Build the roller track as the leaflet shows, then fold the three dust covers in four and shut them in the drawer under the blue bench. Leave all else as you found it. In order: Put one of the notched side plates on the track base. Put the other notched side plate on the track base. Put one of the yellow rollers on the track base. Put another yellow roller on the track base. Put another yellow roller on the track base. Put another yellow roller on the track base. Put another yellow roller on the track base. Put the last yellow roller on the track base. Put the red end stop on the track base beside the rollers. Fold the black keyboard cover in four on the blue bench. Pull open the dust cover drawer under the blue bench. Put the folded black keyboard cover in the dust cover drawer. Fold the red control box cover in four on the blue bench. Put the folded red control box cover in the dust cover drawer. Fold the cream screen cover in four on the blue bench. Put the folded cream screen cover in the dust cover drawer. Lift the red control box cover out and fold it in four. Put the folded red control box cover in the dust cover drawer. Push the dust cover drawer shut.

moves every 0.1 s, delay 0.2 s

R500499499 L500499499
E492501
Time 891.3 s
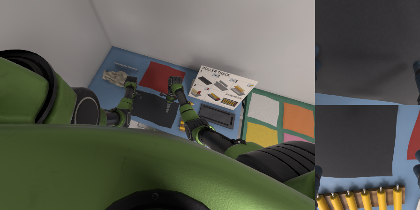C571 R527727331500600500526500596126t500425646i512574647m488574647e552647268 L451746343500600500473500404126t500575645i512426647m488426647e454651283 E516572

E470493
E438482
E404469
R501500499 E375458
E356451
E347448
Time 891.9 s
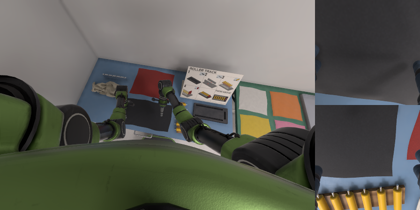C569 R513728333500600500512500599126t500425646i512574647m488574647e547647274 L437746334500600500488500401126t500575645i512426647m488426647e448651274 E504568

E351450
E366455
E392464
E426475
hold
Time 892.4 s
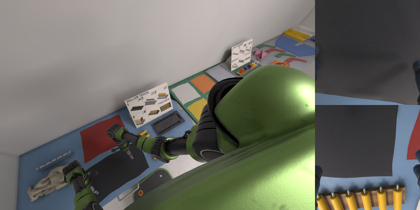C555 R440734308500600500442500581126t500425646i512574647m488574647e505653287 L383752256500600500558500419126t500575645i512426647m488426647e432657220 E460554

hold
hold
hold
hold
hold
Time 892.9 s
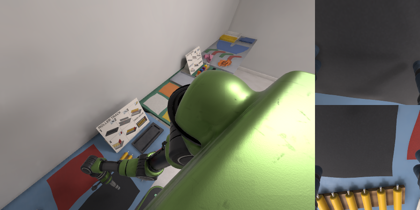C548 R418735286500600500419500558126t500425646i512574647m488574647e486654288 L381753219500600500581500442126t500575645i512426647m488426647e438658201 E446549

hold
E506500
E523500
E550500
E581500
E611500
E636500
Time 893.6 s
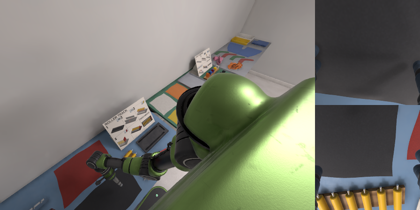C548 R422735292500600500423500564126t500425646i512574647m488574647e490654288 L380753228500600500577500436126t500575645i512426647m488426647e436658205 E452549

E655500
E666500
E670500
R501499499 E665500
E653500
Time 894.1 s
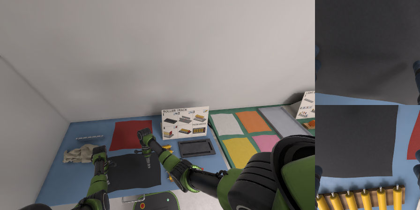C549 R483736327500600500482500598126t500425646i512574647m488574647e532655281 L409755304500600500518500402126t500575645i512426647m488426647e438660251 E495549

E632500
E606500
E575500
hold
hold
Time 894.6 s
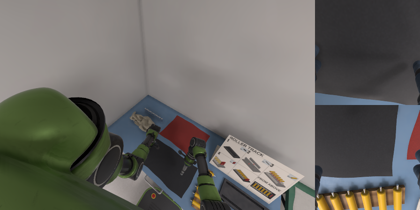C549 R552734310500600500556500583126t500425646i512574647m488574647e555653242 L484752346500600500444500417126t500575645i512426647m488426647e467657288 E537549

hold
hold
hold
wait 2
L504484510504494499500
L507470522507488498500
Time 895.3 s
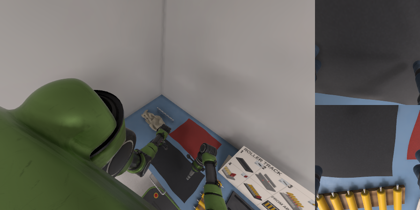C549 R563734300500600500568500573126t500425646i512574647m488574647e556653232 L501753345500600500432500427126t500575645i512426647m488426647e476657291 E543549

L509460534509482497500
L509460541509480496500
L508464546508478496500
L507468549506477495500
L506470551505477495500
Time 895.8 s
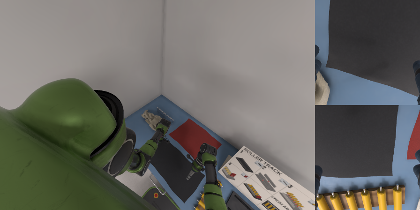C549 R563734300500600500568500573126t500425646i512574647m488574647e556653233 L504741356502600509446509416126t500575645i512426647m488426647e475657292 E543549

L505472552505477495500
L505472552505477495500
L505474549505478496500
L504480536504483497500
L502488520
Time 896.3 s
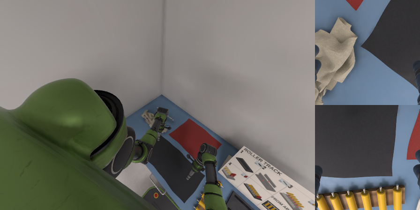C549 R563734300500600500568500573126t500425646i512574647m488574647e556653232 L506730376505598517475518405126t500575645i512426647m488426647e478654303 E543549

hold
L500497501
hold
hold
hold
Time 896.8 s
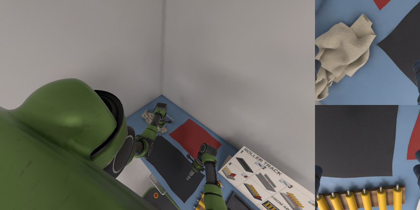C549 R563734300500600500568500573126t500425646i512574647m488574647e556653232 L507727384504598520487521403126t500575645i512426647m488426647e479652309 E543549

hold
hold
L500498498
hold
hold
L500499498
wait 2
R504495496505498497500 L501496502500493499500
R508490494509496493500 L502492506499486498500
R511487491512495491500 L503489510498480497500
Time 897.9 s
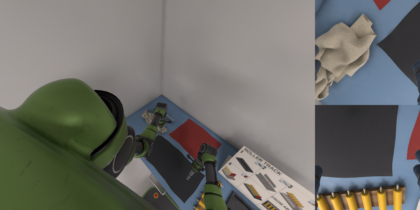C549 R563734300500600500568500573126t500425646i512574647m488574647e556653232 L507726384504598520487521403126t500575645i512426647m488426647e479652309 E543549

R512485490514494489500 L503488511497478497500
R512485490514494489500 L503488512497477497500
R513484490514494489500 L503488512497476497500
R513484490514494489500 L504487513497476497500
R513484490514494489500 L504488512497477497500
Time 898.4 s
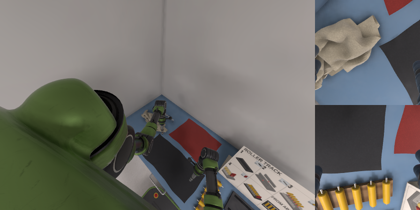C549 R567730298510598515562482576126t500425646i512574647m488574647e553657220 L508723387503598519510518402126t500575645i512426647m488426647e479650313 E543549

R514485489514494489500 L503488512498477496500
R514484488514493488500 L503488512498477496500
R516483486510492488500 L503488512498476497500
R516482483506490487500 L503488512497476497500
R518481481502489486500 L503488512497477497500
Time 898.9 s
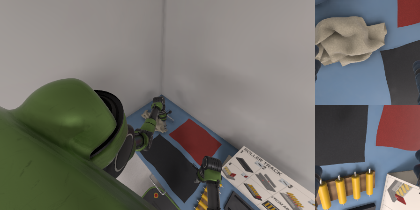C549 R573724295522592534552460575126t500425646i512574647m488574647e549659205 L509719393501599515541514410126t500575645i512426647m488426647e478648317 E543549

R519481479499488486500 L503487513497477497500
R520480478498488486500 L503488512498477497500
R520480478498488486500 L503488512498477497500
R520480477498488485500 L503488512498476496500
R519480477498488485500 L503487512498476496500
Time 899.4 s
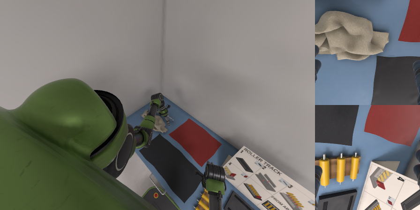C549 R580716288532585542532449580126t500425646i512574647m488574647e547659195 L511715398501599512568508427126t500575645i512426647m488426647e478647321 E543549

R520480477498488485500 L504486513498476497500
R520480477498488485500 L504486514498477497500
R520480476498488485500 L505485516498477498500
R521480476498488486500 L506485516498477498500
R522479475496487488500 L506484517499476499500
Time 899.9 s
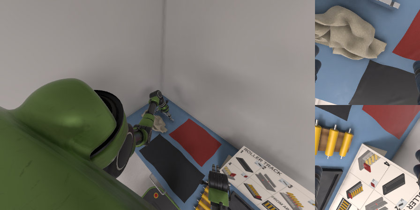C549 R588708280540579546508447585126t500425646i512574647m488574647e544658186 L512710403501600509588503452126t500575645i512426647m488426647e477646323 E543549

R524479474494486491500 L507484518499476499500
R525478472491486493500 L507483518499476499500
R526477471490486494500 L507484518499476499500
R526477470489486494500 L506484518499477499500
R526477470489486495500 L506484519499477499500
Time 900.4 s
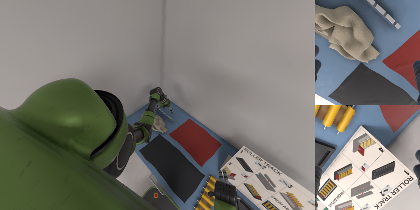C549 R597700271543576549485453587126t500425646i512574647m488574647e540656178 L514704411501600507598501482126t500575645i512426647m488426647e478644326 E543549

R526477470489486495500 L506483519499477499500
R526477471490486495500 L506483518499476499500
R526478470490485494500 L507483518499476499500
R526478470489485494500 L507483518499476500500
R526478470489486494500 L507484518499476499500
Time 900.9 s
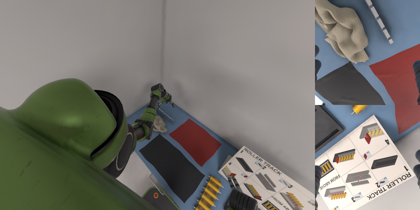C549 R607692260539580546465467588126t500425646i512574647m488574647e534656178 L517699418500600504599500514126t500575645i512426647m488426647e479641329 E543549

R526477470489486495500 L507484518499476499500
R526477471489486495500 L506483518499476499500
R526477471489486495500 L506484518498477499500
R526477470489486494500 L506483518499477499500
R525478471490486495500 L506484518499478499500
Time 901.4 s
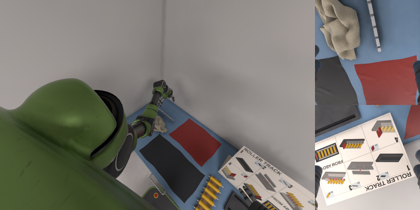C549 R617683249535584542446482582126t500425646i512574647m488574647e529655181 L519693426500600502589499545126t500575645i512426647m488426647e482638333 E543549

R518484478492490496500 L505488512499483500500
hold
R504496494
hold
hold
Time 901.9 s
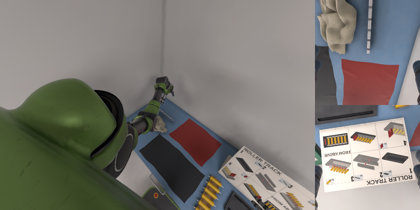C549 R625676240533587537433495574126t500425646i512574647m488574647e528656186 L521688432500600500575500566126t500575645i512426647m488426647e484634337 E543549

hold
hold
hold
R500500498
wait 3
R499501498 L499500499
R500505498e500505500 L500504499e500505501
R500511498e500511500 L500510499e500511501
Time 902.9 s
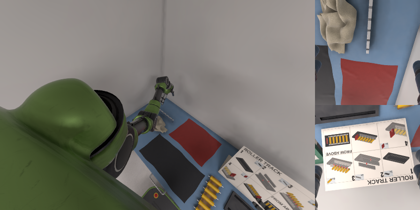C549 R626676239534587537432496574126t500425646i512574647m488574647e528656186 L521688432500600500574500567126t500575645i512426647m488426647e484634337 E543549

R500518499e501519501 L500517499e500519500
R500524499e501525500 L500523499e500524500
R500531499e500528500 L500530499e500528500
R500535499e499529499 L500534499e500529500
R500534499e499529499 L500533498e500529500
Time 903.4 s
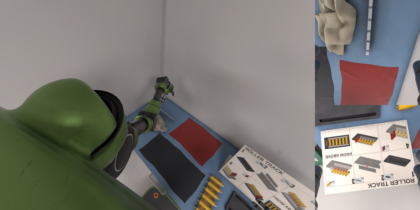C549 R627678240534587537432496574126t500425646i512574647m488574647e529658187 L524690433500600500574500567126t500575645i512426647m488426647e486636338 E543549

R500531499e499529500 L500530498e500529500
R499530498e500529500 L499528498e500529500
R499528498e501530501 L499527499e500529500
R499528498e501530501 L499527499e500529501
R500529499e501530501 L500528499e500529501
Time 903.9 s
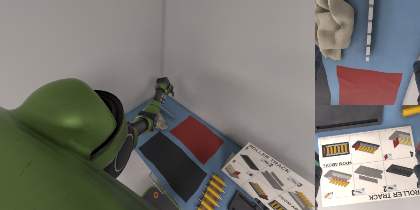C549 R627677241534587537432496573126t500425646i512574647m488574647e529656187 L523689433500600500574500567126t500575645i512426647m488426647e486634338 E543549

R500530499e501530501 L500528499e500529501
R500530499e501530501 L500529499e500529500
R500529499e501530501 L500529499e500529500
R500528499e501530501 L500528499e500529500
R500529499e501530501 L500528499e500529500
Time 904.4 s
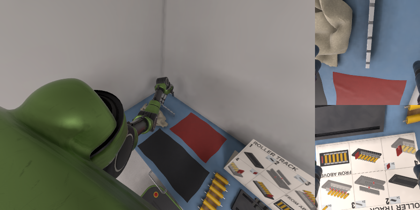C549 R625682241534587537432496573126t500425646i512574647m488574647e526660187 L521694433500600500574500567126t500575645i512426647m488426647e484638338 E543549

R500529499e501530501 L500528499e500529500
R500529499e500530500 L500528499e500529500
R500529499e500529500 L500528499e500529500
R500528498e501529501 L500527499e500529500
R500524498e502530501 L500523499e500529500
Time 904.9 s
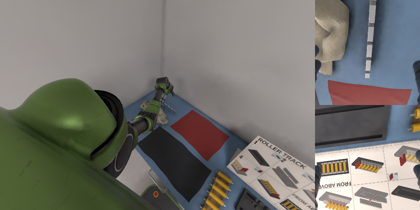C548 R628675242534587537432496573126t500425646i512574647m488574647e530654188 L521687434500600500573500568126t500575645i512426647m488426647e485632338 E543549

R500519498e502526502 L500518499e500525500
R500511499e502518502 Le500517500
Re502509501
hold
hold
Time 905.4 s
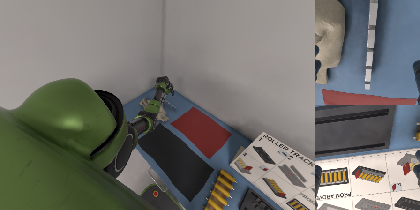C548 R628674241534587536433496574126t500425646i512574647m488574647e530654189 L526686435500600500575500567126t500575645i512426647m488426647e488632340 E543549

hold
L499501499t500498500i500502500m500502500
L499502500t500496501i500503501m500503501
L498502501t500485505i500512504m500512504
L498502501t500496500i500504500m500504500
L498502501501499500500
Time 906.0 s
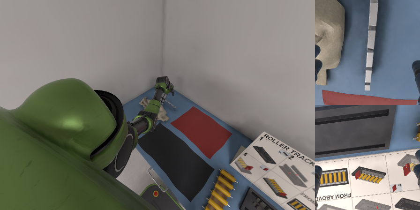C548 R628673241534587536433496574126t500425646i512574647m488574647e530654189 L526685435500600500575500566126t500573646i512428647m488428647e488631340 E543549

L498502501t500499497i500502498m500502498
L498502501t500498500i500501500m500501500
L498502502t500487503i500510502m500510502
L499502502t500497499i500503499m500503499
L499502502t500496499i500505499m500505499
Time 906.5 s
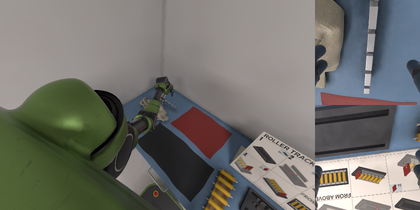C548 R628673241534587536433496574126t500425646i512574647m488574647e530654189 L525687436500600501574500567114t500565646i512435647m488435647e488631340 E543549

L498502502500499500500i500497499m500497499
L498502501t500491501i500506501m500506501
L498502501t500499499i500502499m500502499
L498502501t500495499i500509499m500509499
L498502502t500499499i500509499m500509499
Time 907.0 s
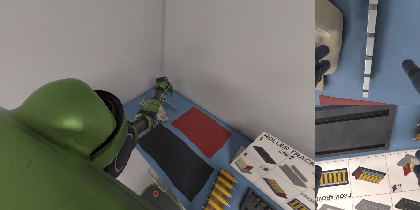C549 R625675239534587536433496574126t500425646i512574647m488574647e526656186 L521690435500600500574500568101t500557647i512440647m488440647e484632339 E543549

L498502502t500493500i500511500m500511500
L499502502500499500500t500496500i500505500m500505500
L499502502t500492500i500505500m500505500
L498502502t500496500i500505500m500505500
L498502501t500493500i500505500m500505500
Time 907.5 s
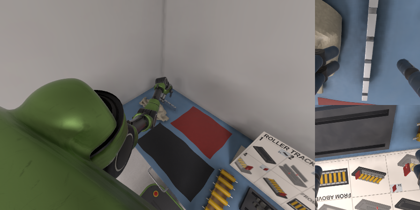C548 R628673241534587536433496574126t500425646i512574647m488574647e530654189 L524689438500600500573500568080t500550646i512453647m488453647e488629342 E543549

L498502501t500496500i500505500m500505500
L498502501t500496500i500505500m500505500
L499504501t500495500i500505500m500505500
L499505500i500505500m500505500
L500507499t500495500i500505500m500505500
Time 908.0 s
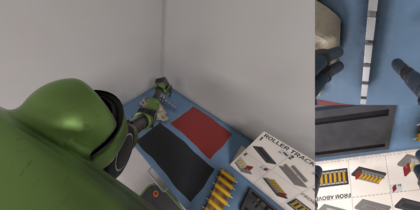C549 R625675239534587536433496574126t500425646i512574647m488574647e526656186 L520692437500600500573500568066t500543646i512460647m488460647e484630341 E543549

L500507499t500495500i500505500m500505500
L500507499t500495500i500505500m500505500
L500507499t500495500i500505500m500505500
L500507499t500495500i500505500m500505500
L500508499t500494500i500505500m500505500
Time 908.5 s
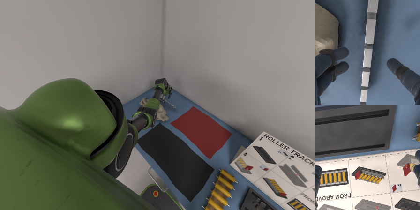C549 R625675239534587536433496574126t500425646i512574647m488574647e526656186 L520695437500600500573500568052t500536646i512467647m488467647e484629342 E543549

L500508499t500494500i500505500m500505500
L499508498t500493498i500505499m500505499
L499508498t500483495i500513497m500513497
L499508498t500497499i500502499m500502499
Lt500490497i500509498m500508498
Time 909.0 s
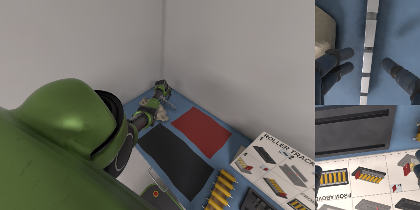C549 R625675239534587536433496574126t500425646i512574647m488574647e526656186 L520698437500600500573500568036t500527645i512474647m488474647e484629342 E543549

Lt500506503i500497502m500497502
L500500499
hold
hold
Li500499500m500499500
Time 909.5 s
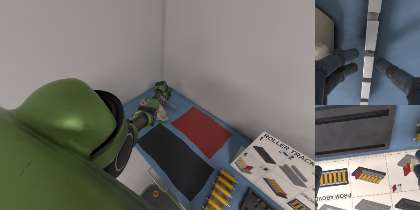C549 R625675239534587536433496574126t500425646i512574647m488574647e526656186 L519701437500600500573500568026t500522645i512479646m488479646e484628343 E543549

Lt500499500i500501500m500501500
Lt500495499i500504499m500504499
Lt500496500i500504500m500504500
Lt500494498i500505499m500505499
Lt500484494i500512496m500512496
Lt500497499i500502499m500502499
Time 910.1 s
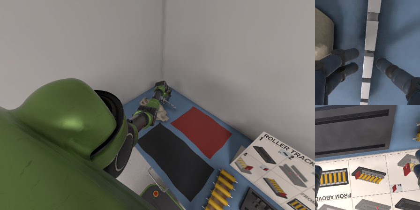C549 R625675239534587536433496574126t500425646i512574647m488574647e526656186 L519701437500600500573500568023t500520645i512481647m488481647e484628343 E543549

Lt500493498i500506499m500506499
Lt500487494i500511496m500511496
Lt500477488i500519492m500519492
Lt500478487
Lt500478488i500520491m500520491
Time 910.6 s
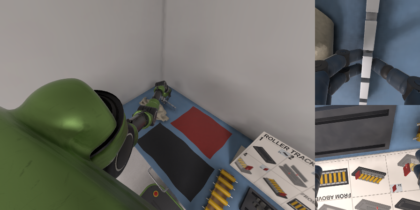C549 R625675239534587536433496574126t500425646i512574647m488574647e526656186 L519701437500600500573500568007t500511642i512487645m488487645e484628343 E543549

hold
hold
hold
hold
hold
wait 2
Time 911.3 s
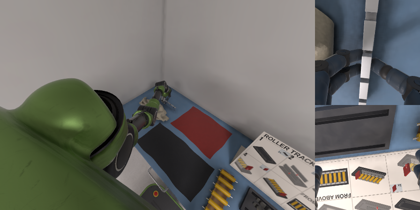C549 R625675239534587536433496574126t500425646i512574647m488574647e526656186 L519701437500600500573500568006t500510642i512488645m488488645e484628343 E543549

R500499499 L500496499
R500495499e500495500 L500493499e500494501
R500489499e500489500 L500487499e500488501
R500481498e500481500 L500479499e500480501
R499475498e500476500 L500472499e500475501
